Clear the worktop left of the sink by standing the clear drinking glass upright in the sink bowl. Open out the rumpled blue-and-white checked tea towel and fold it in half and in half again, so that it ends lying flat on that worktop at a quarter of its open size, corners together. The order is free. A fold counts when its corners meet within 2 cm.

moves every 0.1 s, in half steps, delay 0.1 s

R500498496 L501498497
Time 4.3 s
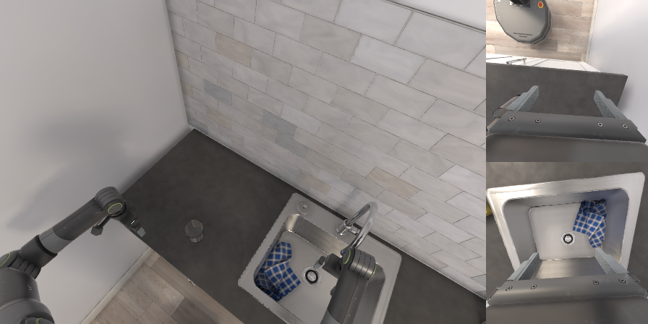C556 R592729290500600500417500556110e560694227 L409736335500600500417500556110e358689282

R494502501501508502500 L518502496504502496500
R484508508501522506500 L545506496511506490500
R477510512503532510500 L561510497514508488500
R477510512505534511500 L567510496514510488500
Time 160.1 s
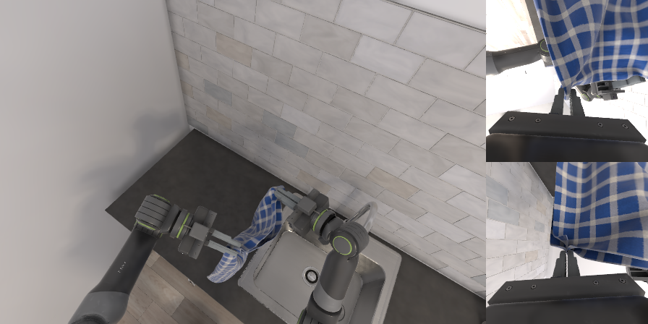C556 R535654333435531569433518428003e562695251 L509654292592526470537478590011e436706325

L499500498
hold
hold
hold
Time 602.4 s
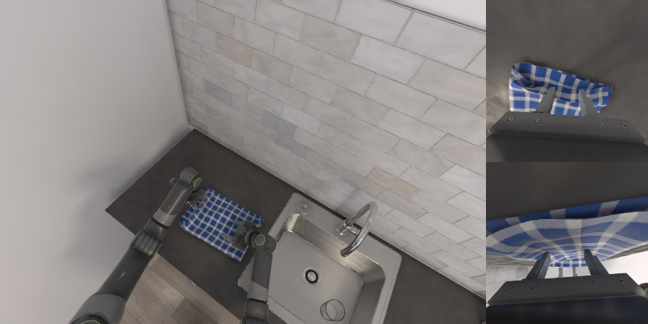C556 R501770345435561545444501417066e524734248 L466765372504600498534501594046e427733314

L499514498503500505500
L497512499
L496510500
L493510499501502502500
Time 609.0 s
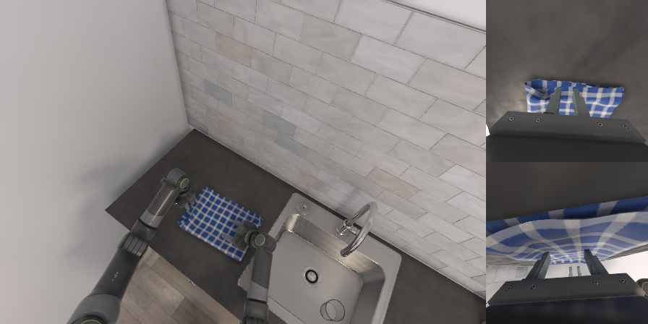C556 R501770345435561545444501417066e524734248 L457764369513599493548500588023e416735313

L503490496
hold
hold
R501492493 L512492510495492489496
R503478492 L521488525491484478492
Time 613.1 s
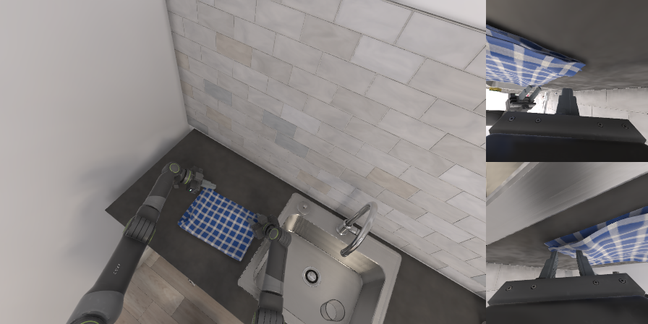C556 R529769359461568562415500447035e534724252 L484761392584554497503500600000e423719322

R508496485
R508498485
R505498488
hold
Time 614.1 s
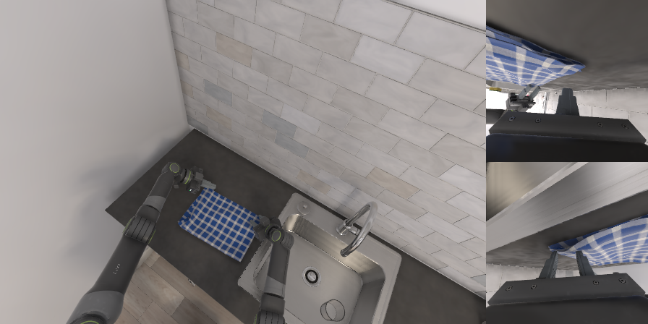C556 R532769357461568562415500447035e535726251 L484761392584554497503500600000e423719322

hold
hold
R499486494
R499472494
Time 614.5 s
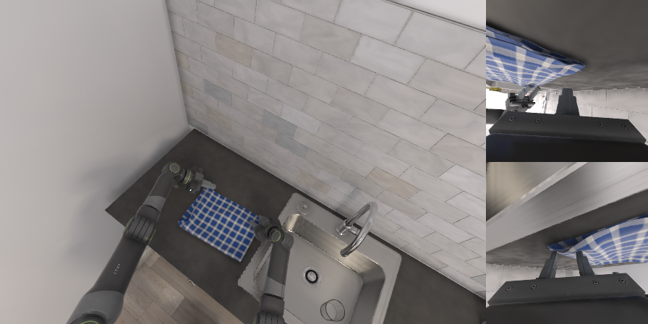C556 R531769357461568562415500447035e535727250 L484761392584554497503500600000e423719322

R500460491
R502452490
R503448492
R504452494
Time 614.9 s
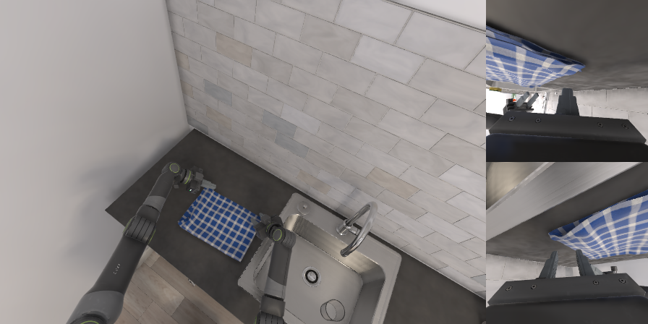C556 R532760356461568562415500447035e535728250 L484761392584554497503500600000e423719322

R502470495
hold
hold
hold
hold
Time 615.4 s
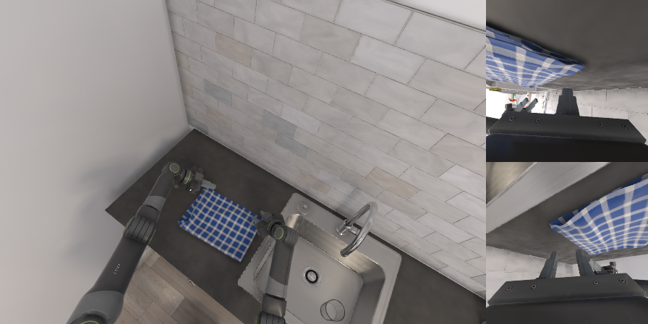C556 R532755356461568562415500447035e536727250 L484761392584554497503500600000e423719322

hold
R502498495
hold
R500498496
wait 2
R500466491 L497456490
R503436487500502500505 L493420490501498502510
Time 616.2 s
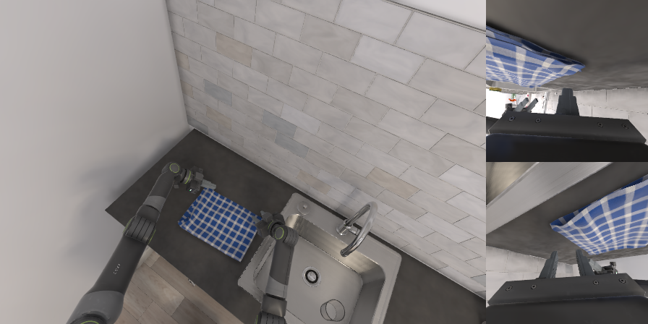C556 R532755356461568562415500447035e536727250 L484761392584554497503500600000e423719322

R510434471497510499500 L482424486498490505509
R516446456493518499511 L477442485494482510517
R523456446489524501500 L472456485493476512500
R526460440488528499506 L471462486494472514518
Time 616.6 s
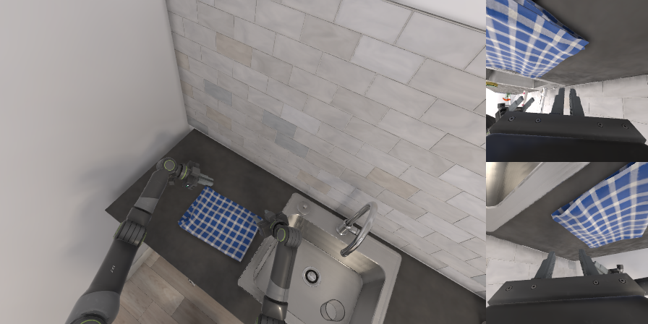C556 R535743351466570563411499453046e536729248 L481747390581558502496502600009e413724319

R529462437488528499500 L469466486492472515500
R528462435488528499506 L466464486492472515530
R530462434487528500500 L465464484494470514500
R530462434488528499506 L465466484494470514511
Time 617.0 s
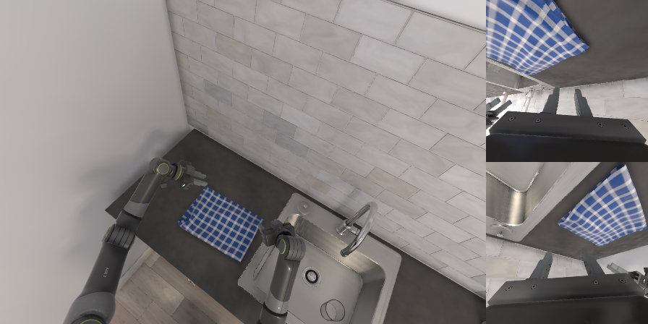C556 R542733336482576562403496476058e536735244 L472738387571569517471506595038e401726316

R531462436491528500500 L466466486492472515500
R529462437496528504506 L466464486492472515510
R531462436504526507500 L466464486492472515500
R530460434510524511506 L465464484492472515510
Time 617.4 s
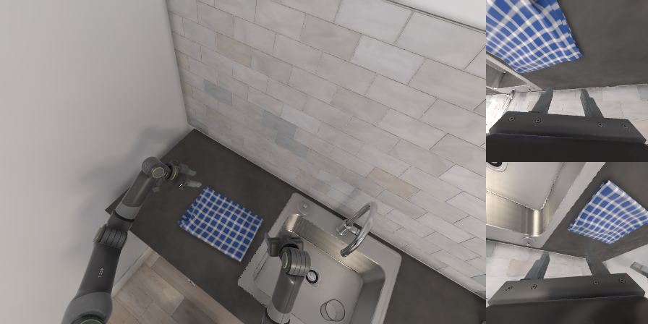C556 R547726324493579561400495496070e537736243 L466731385559576526452507587058e398724316

R530460434515522517500 L465464484492470515500
R531462436518520522506 L465464484492470515510
R531462436515518526500 L465464484492472515500
R531460436511516526506 L466464486492472515510
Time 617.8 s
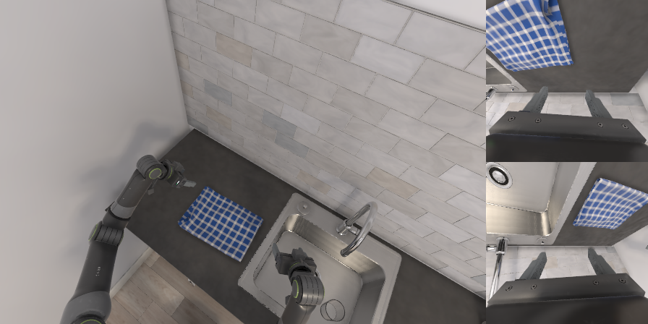C556 R554717310495571570402482512082e547741235 L458724382543584533433505574078e396720318

R528460435503516525500 L466466486492472515500
R526464440499516521500 L466468486494474514500
R515478463497510513500 L479480490495484509500
R505492487 L493492495
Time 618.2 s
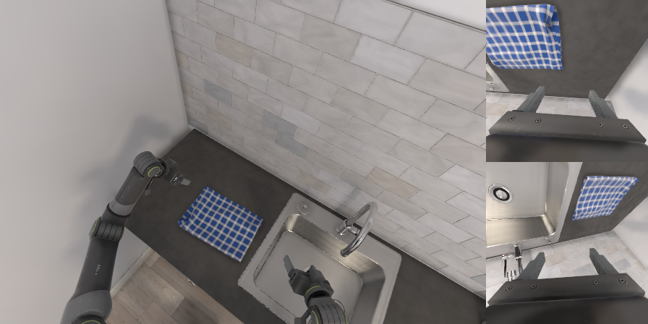C556 R560709296492567574410464523088e565738225 L450717379526590535418501558088e397715320

R499498498
hold
hold
hold
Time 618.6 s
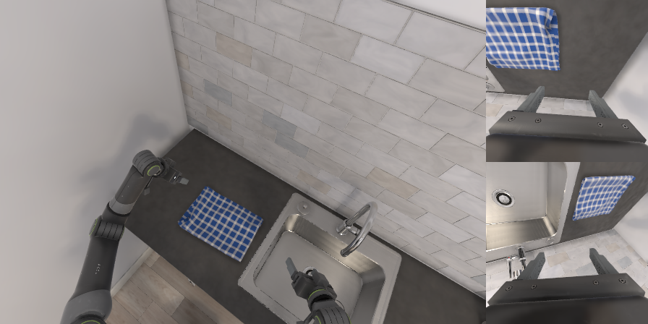C556 R561708295492568573411462525088e567737224 L449716379524591535417500556088e398715321

hold
R503498496 L502498495
hold
hold
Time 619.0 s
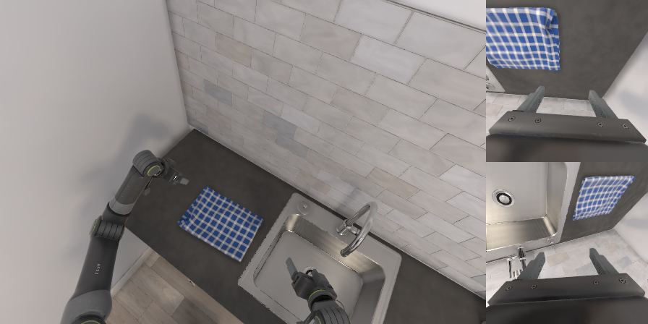C556 R561708295492568573411463525088e567736224 L449716379524591535417500556088e398715321

hold
hold
hold
hold
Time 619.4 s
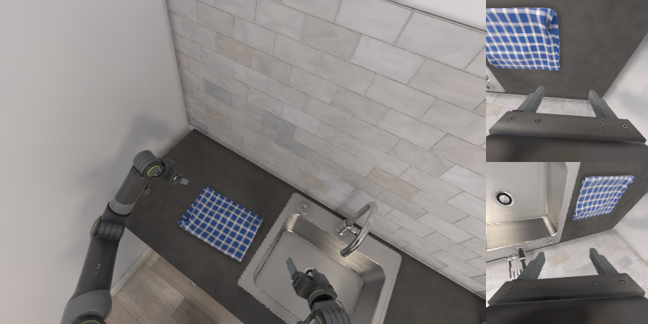C556 R561708295492568573411463525088e567736224 L449716379524591535417500556088e398715321

hold
hold
hold
hold
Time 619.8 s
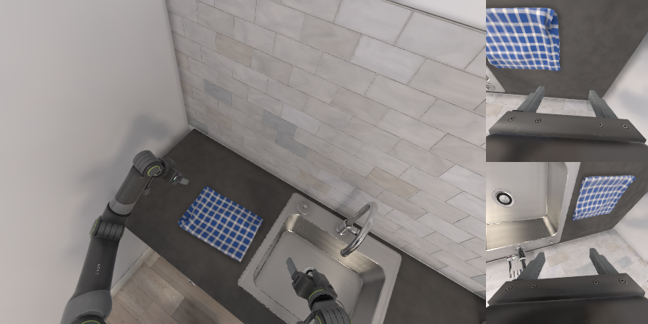C556 R561708295492568573411463525088e567736224 L449716379524591535417500556088e398715321

done
